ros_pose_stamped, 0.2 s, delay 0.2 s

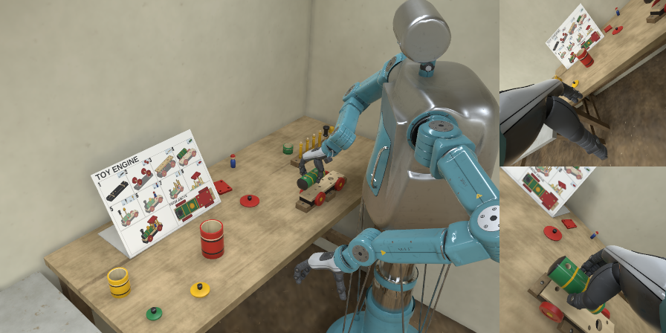R 307 -229 116, 0 1 -100, 82 -57 0, 42, tips 15 16 124, 20 73 125, 4 74 125. L 285 375 176, 1 0 -100, -89 45 -1, 96, tips 15 12 123, 21 -106 124, 4 -106 125. Base. Camera 368 1275 1092, 9 -84 -53, -99 -10 -1
right_pose: {position: {x: 0.3072, y: -0.2285, z: 0.1164}, orientation: {x: -0.885, y: -0.466, z: -0.003, w: 0.002}}
right_gripper: {position: 0.0424}
right_thumb: {thumb_x: 0.0152, thumb_y: 0.0162, thumb_z: 0.1243}
right_index: {index_x: 0.0205, index_y: 0.0734, index_z: 0.1251}
right_middle: {middle_x: 0.0040, middle_y: 0.0736, middle_z: 0.1253}
left_pose: {position: {x: 0.2852, y: 0.3753, z: 0.1755}, orientation: {x: -0.523, y: 0.852, z: -0.003, w: 0.002}}
left_gripper: {position: 0.0960}
left_thumb: {thumb_x: 0.0152, thumb_y: 0.0120, thumb_z: 0.1231}
left_index: {index_x: 0.0212, index_y: -0.1057, index_z: 0.1242}
left_middle: {middle_x: 0.0041, middle_y: -0.1062, middle_z: 0.1253}
base: {forward: 0.0000, left: 0.0000, turn_left: 0.000}

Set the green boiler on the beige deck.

right_pose: {position: {x: 0.2887, y: -0.2455, z: 0.0986}, orientation: {x: -0.893, y: -0.450, z: -0.003, w: 0.002}}
right_gripper: {position: 0.0274}
right_thumb: {thumb_x: 0.0163, thumb_y: 0.0373, thumb_z: 0.1203}
right_index: {index_x: 0.0202, index_y: 0.0609, index_z: 0.1223}
right_middle: {middle_x: 0.0043, middle_y: 0.0659, middle_z: 0.1233}
left_pose: {position: {x: 0.2852, y: 0.3755, z: 0.1754}, orientation: {x: -0.523, y: 0.852, z: -0.002, w: 0.002}}
base: {forward: 0.0000, left: -0.0002, turn_left: 0.000}
